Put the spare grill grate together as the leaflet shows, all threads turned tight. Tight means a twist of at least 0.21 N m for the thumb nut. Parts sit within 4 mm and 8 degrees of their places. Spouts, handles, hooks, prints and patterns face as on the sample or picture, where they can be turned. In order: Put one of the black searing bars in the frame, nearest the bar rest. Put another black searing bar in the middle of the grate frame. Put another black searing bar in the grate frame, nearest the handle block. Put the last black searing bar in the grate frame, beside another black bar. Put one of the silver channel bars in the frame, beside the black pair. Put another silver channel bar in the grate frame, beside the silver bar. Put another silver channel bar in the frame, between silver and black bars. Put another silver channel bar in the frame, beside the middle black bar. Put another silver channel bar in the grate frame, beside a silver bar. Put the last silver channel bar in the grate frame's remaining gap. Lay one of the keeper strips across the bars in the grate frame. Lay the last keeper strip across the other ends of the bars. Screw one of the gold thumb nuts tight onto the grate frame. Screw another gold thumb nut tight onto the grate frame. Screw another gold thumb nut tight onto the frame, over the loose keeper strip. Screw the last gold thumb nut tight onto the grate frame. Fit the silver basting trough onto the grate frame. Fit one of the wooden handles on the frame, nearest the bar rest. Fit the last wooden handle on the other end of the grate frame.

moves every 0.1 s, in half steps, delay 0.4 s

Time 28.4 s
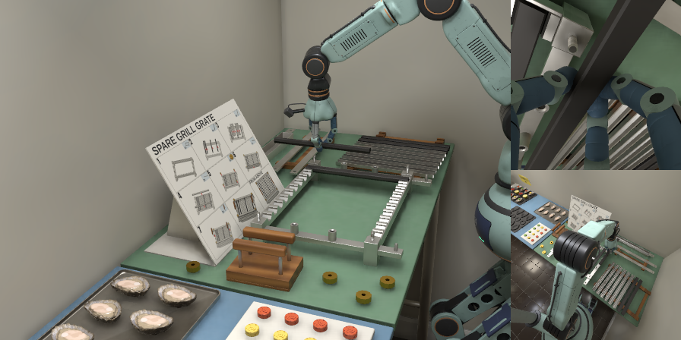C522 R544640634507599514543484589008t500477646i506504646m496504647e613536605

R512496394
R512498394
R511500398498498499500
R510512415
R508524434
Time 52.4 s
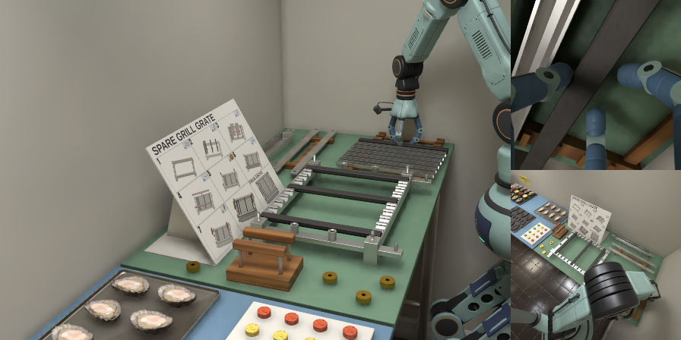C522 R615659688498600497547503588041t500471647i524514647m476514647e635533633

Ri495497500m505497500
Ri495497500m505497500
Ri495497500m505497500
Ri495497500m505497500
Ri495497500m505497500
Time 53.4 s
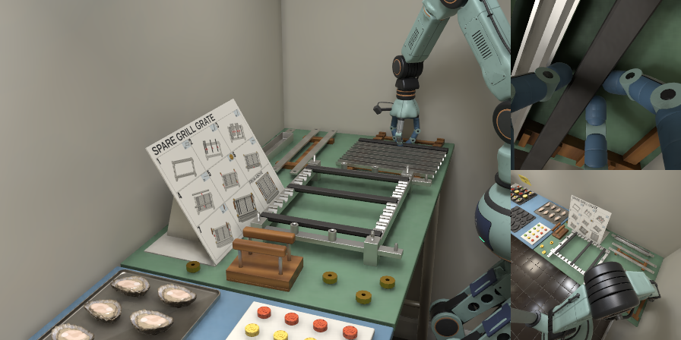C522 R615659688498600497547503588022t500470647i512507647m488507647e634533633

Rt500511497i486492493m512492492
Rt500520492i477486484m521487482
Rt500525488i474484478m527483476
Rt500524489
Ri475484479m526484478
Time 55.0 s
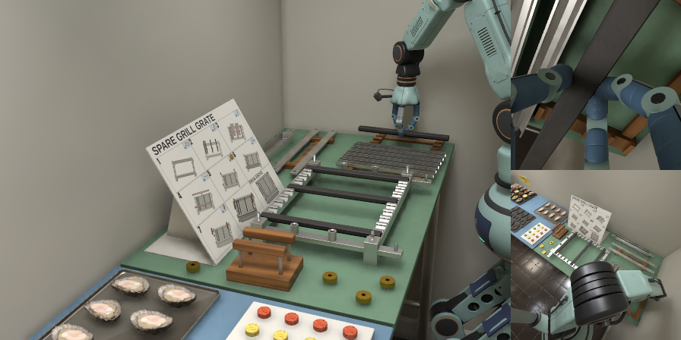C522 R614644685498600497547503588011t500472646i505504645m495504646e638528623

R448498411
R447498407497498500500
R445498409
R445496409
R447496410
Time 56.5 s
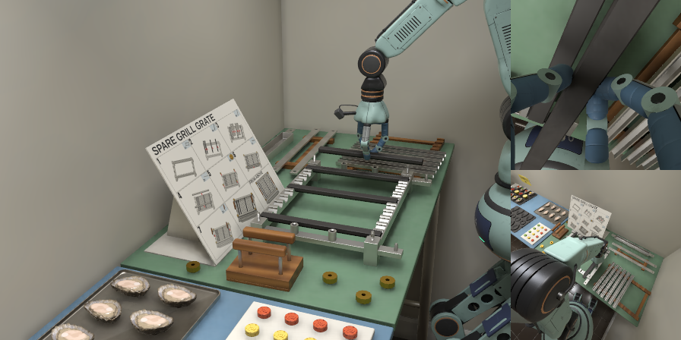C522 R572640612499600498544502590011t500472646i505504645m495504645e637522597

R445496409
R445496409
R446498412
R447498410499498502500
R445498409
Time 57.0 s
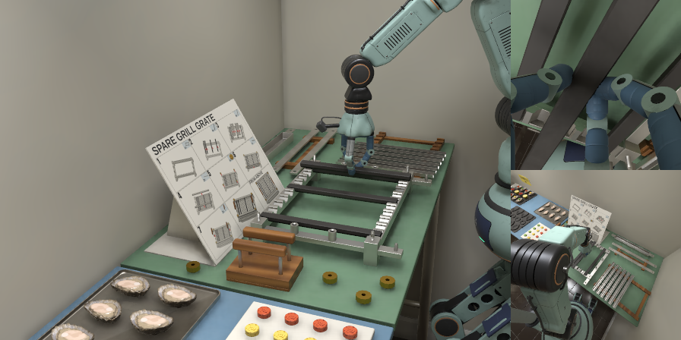C522 R557640587499600498543502590011t500472646i505504645m495504645e627526593

R449498414
R452502420497498500500
R461512434
R469524446
R481528469
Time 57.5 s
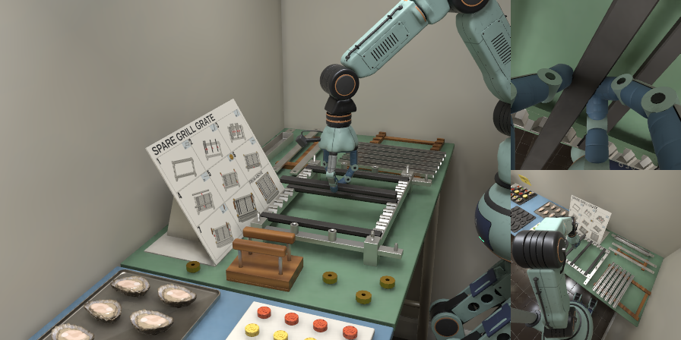C522 R543640562499600498542502591011t500472646i505504645m495504645e615534584

R493526486
R498514499
R500502500499500502500
hold
R502494501499500502500
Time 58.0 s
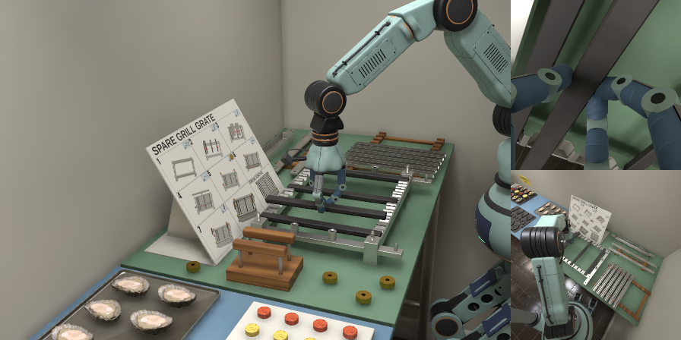C522 R536647550500600497542502591011t500472646i505504645m495504645e607541578

hold
hold
R502504501497500500500
R502512501494502501500
R502514501
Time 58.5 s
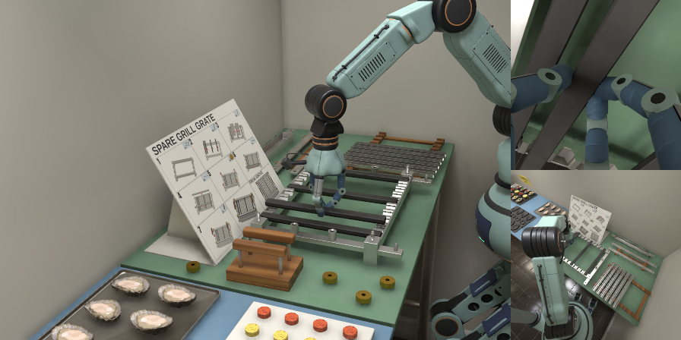C522 R536647550499600497542503591011t500472646i505504645m495504645e607541578

R500512500
R500510500
R500508500
R502504501
hold
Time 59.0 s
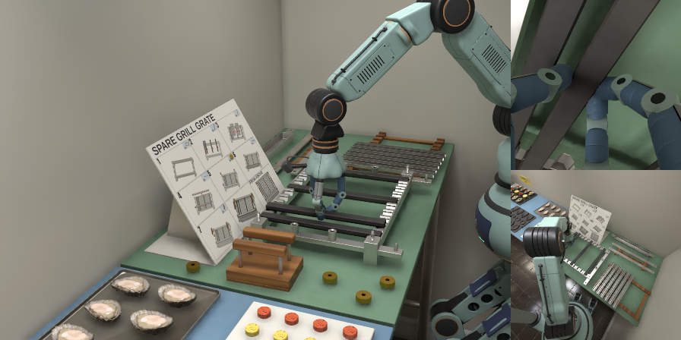C522 R536651550499600495542505590011t500472646i505504645m495504645e606542578

hold
R500496500
R500500500t500518492i480488485m520487484
Rt500506498i493496496m507495496
R500496500t500499500i501500500m499500500
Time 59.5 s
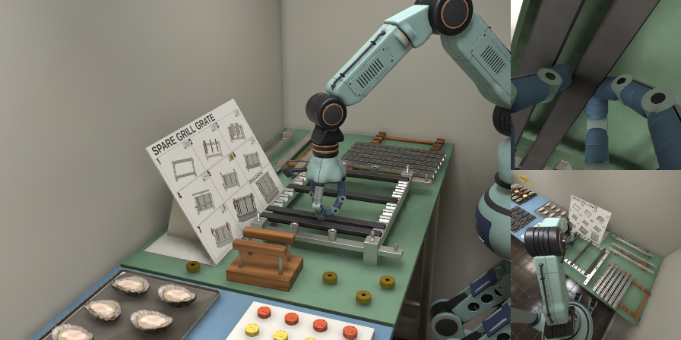C522 R536652550499600495542505590011t500472646i505504645m495504645e605542578

R500492500t500497500i503501500m498501500
R501486498t500495500i504502500m496502500
R501480498t500488500i519510500m479511499
R502476501t500487500i521511500m478511499
R507468516t500493500i515508500m485508500
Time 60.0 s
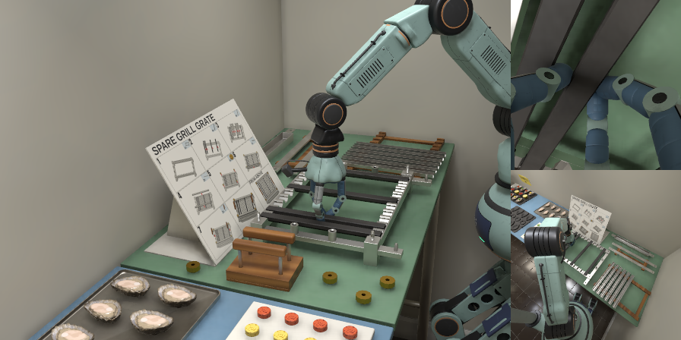C522 R536652551498600495542506590016t500470646i508506646m493506646e605542578

R521462535t500501500i506503501m494503501
R537472562t500507500m499500501
R551488586t500509500
R558496597t500508500
R558498597501502498500
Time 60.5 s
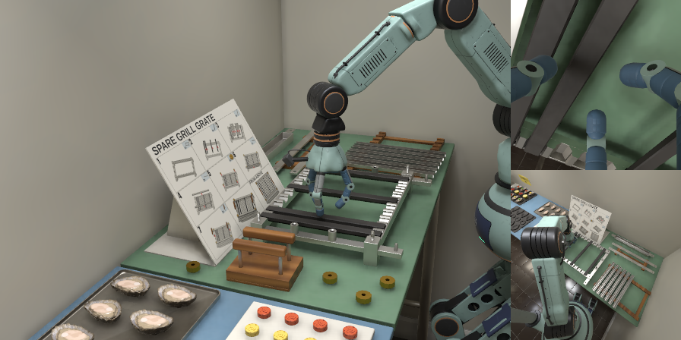C522 R538644554498600494542506590053t500459646i527516646m473516646e610538581

R558500594
R558500597
R556500592
R556500595
R558500597503502500500
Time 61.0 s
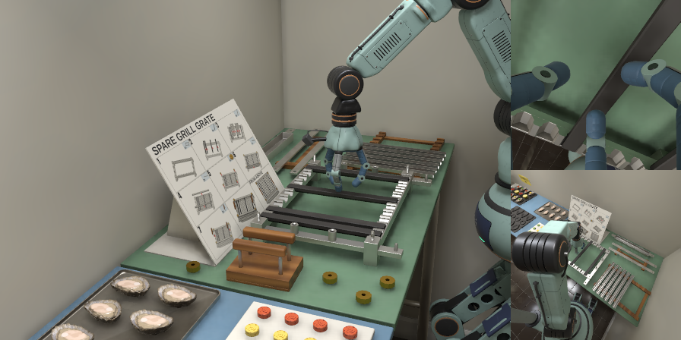C522 R553643579498600494543506590046t500469646i527516647m473516647e623529591

R556500595
R556500595
R556500595
R556500595500502500500
R556500595
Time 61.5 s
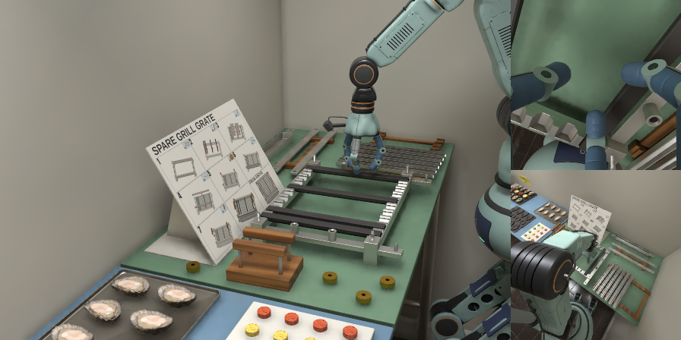C522 R568643605498600495544506590046t500469646i527516647m473516647e634524597

R557498598
R558500597
R556500595
R558500597
R557500598503502500500
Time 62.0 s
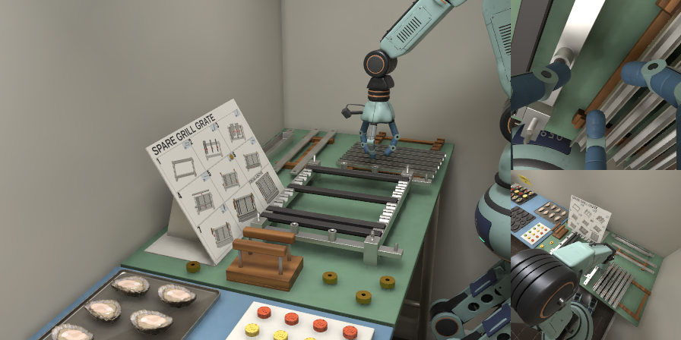C522 R584643632497600494545507589046t500469646i527516647m473516647e640522601

R555502594
R555502594
R553502593
R547510582501502498500
R538520567
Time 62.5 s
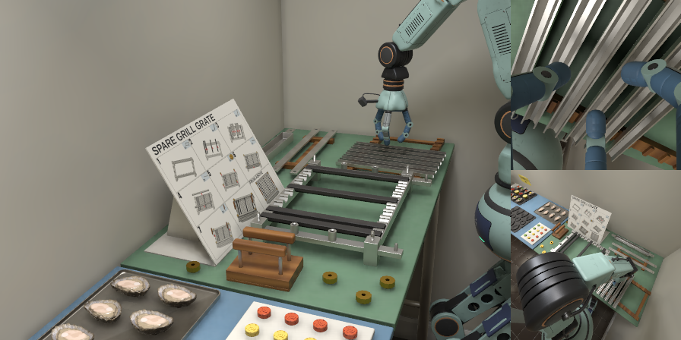C522 R599643658497600495546506589046t500469646i527516647m473516647e640523608

R524526543
R511526522
R505518507
hold
hold
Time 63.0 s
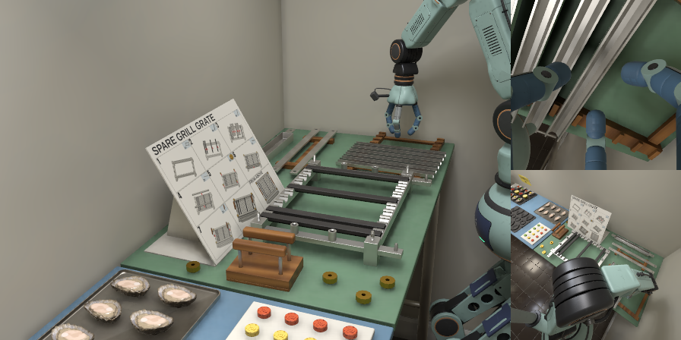C522 R610646677497600495546506588046t500469646i527516647m473516647e638527620

hold
R497514500t500502500i497498499m503498499
R494526501t500507498i490494497m509495497
R494530501t500502500i496498499m504498499
R496530499t500507498i491495497m509495497
R498522499t500499501i503502501m497502501
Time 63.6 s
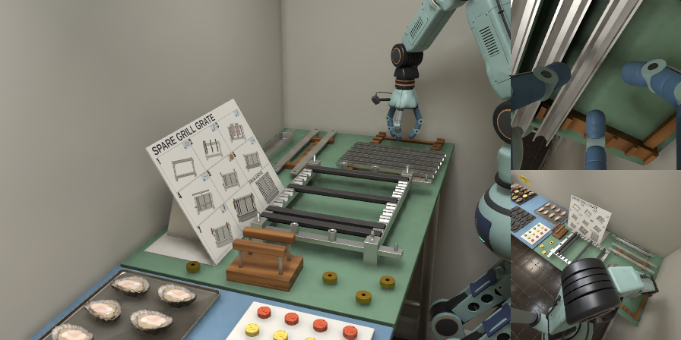C522 R611649678497600496546505588046t500469646i527516647m473516647e637528623

R500514500t500498501i504502502m496502502
R500508500
hold
R500500503
R502500507
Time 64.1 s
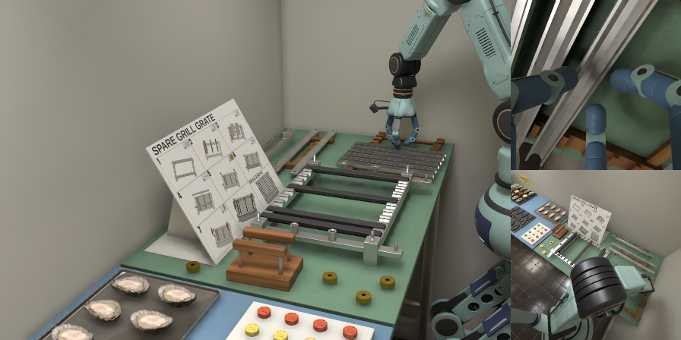C522 R610656678497600495546505588032t500474646i520512645m480512645e634530626

R504500508
R503500505
R502500504
hold
hold
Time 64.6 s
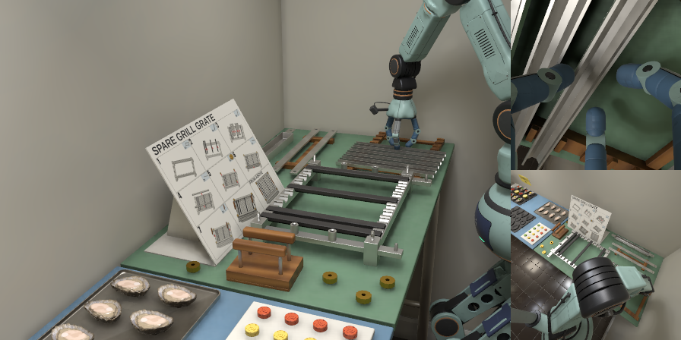C522 R610657679497600495546505588040t500472647i524514647m476514647e634531627

Rt500501500
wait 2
R500500497
R499500494
R499502494
R498502496
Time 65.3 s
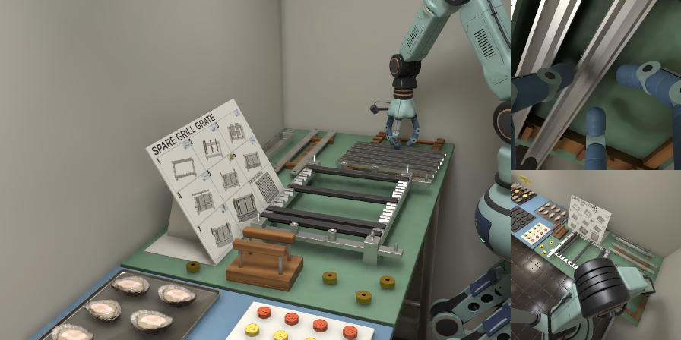C522 R610657680497600495546505588039t500472647i524514647m476514647e634531628

R498504499
R500506500
R500508500
R500510500
Rt500499500
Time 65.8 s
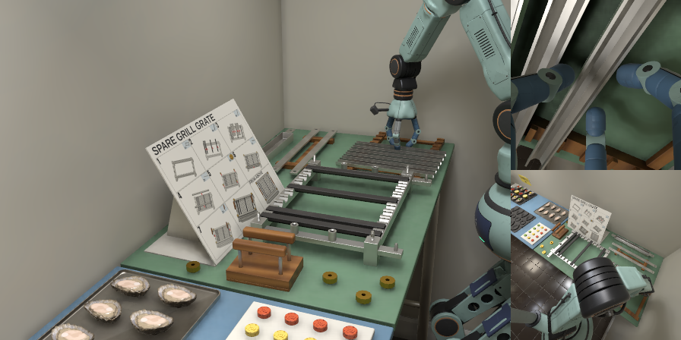C522 R610657679497600495546505588039t500472647i524514647m476514647e634531627

hold
R500500500
hold
Rt500503500i497498500m503498500
Rt500504500i495497500m504498500
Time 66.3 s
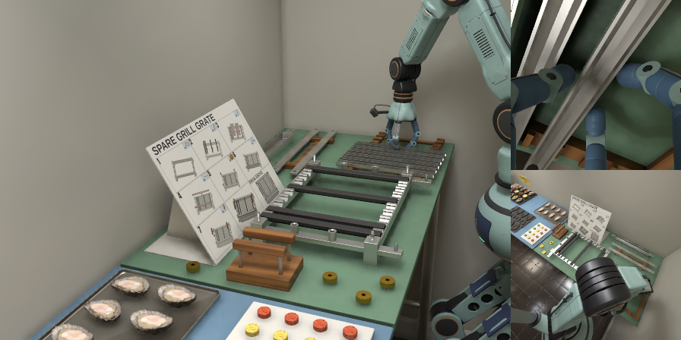C522 R610659679497600495546505588039t500472646i524514647m476514647e634532628

Rt500505500m504498500
Rt500505500i495497500m504498500
Rt500499500i495497500m504497500
Ri500500499m504497500
Ri501500499m505497499
Rm505497500
Rm505497500
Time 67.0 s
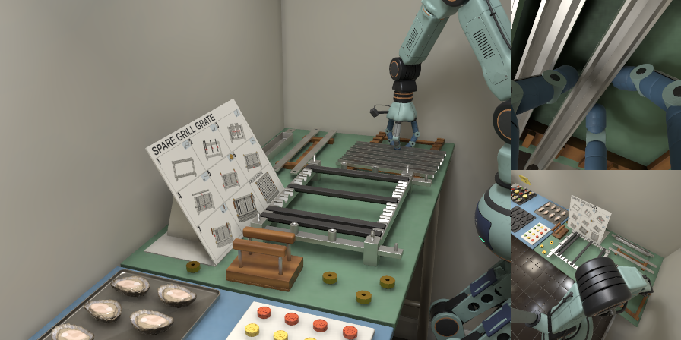C522 R610659679497600495546505588030t500476647i519511647m481512647e634532628

Rm505497500
Rm505496499
Rm502498499
Rt500506498i494496498m506495496
Rt500512496i488493495m512492493
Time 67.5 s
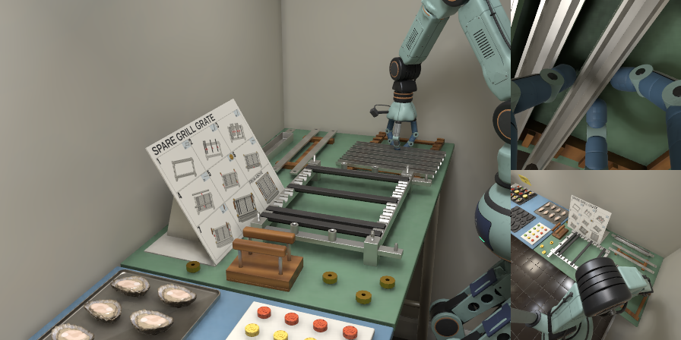C522 R610659679497600495546505588028t500473647i519511646m486509647e634532628

Rt500515494i484491492m515489490
Ri489493494m512489492
Rt500516494i495493497m508488494
Rt500515495i494494496m510490493
hold
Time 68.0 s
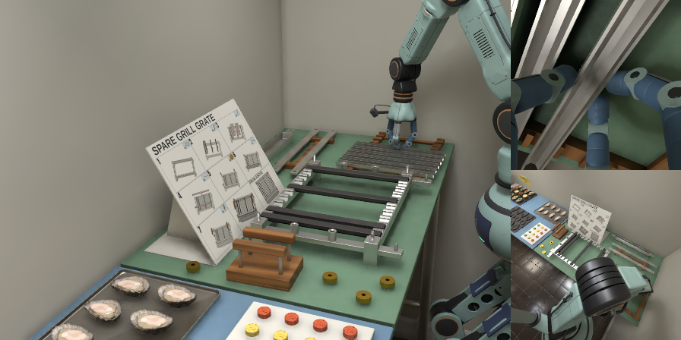C522 R610659679497600495546505588016t500475647i510508643m494508645e633532628

R500490500
R500478500
R500466500
R500456500
R495438493t500514494m508488493
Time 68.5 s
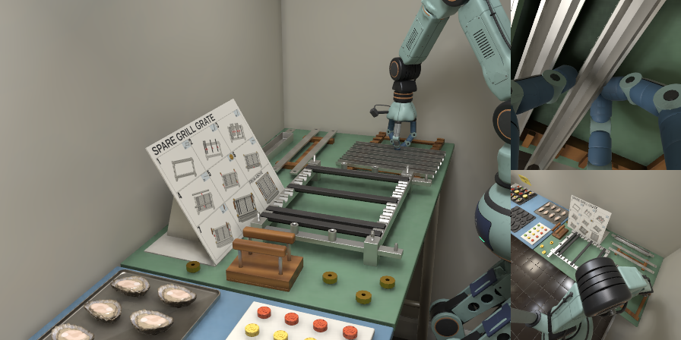C522 R610658679497600495546505588014t500475647i509508643m496508644e634531628

R488426483
R473440454
R456464428
R446484412498498499500
R444494408
